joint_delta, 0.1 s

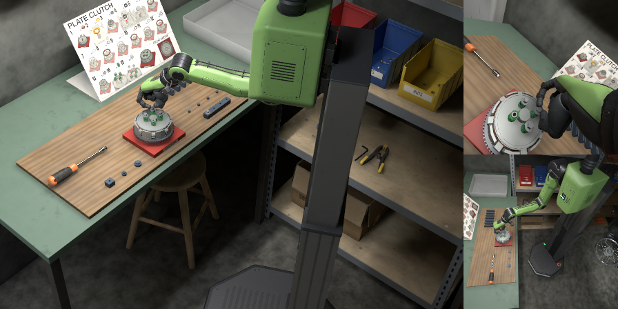R joints 0 12 100 -65 20, 489 -249 967, 0 0 -100, 96 -27 0, 0, tips 11 38 106, 25 54 108, 7 45 69, -10 42 62. Torso joints 931. Base. Camera -66 1304 2317, 13 -71 -69, -98 -21 4

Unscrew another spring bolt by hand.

R499500500501499501t497497499i503503499m500500499r500500500 B500500500
